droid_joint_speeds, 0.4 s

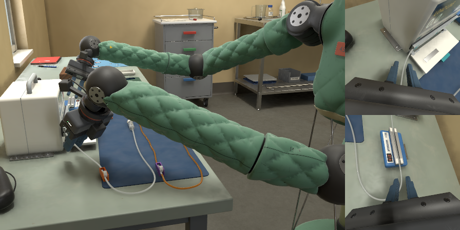R joints 27 62 -8 83 -95 75 -83, 818 -708 31, 52 36 -77, 85 -27 45, 18. L joints 62 4 -49 70 -120 74 -18, 962 -204 41, 25 -58 -78, -92 -40 0, 22. Torso joints 517. Camera 1168 621 387, -48 -81 -32, -86 51 -1

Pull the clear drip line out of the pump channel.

[-0.04, 0.07, 0.05, 0.10, 0.05, 0.02, 0.09, 0.71, 0.00, 0.00, 0.00, 0.00, 0.00, 0.00, 0.00, 0.80, 0.000]
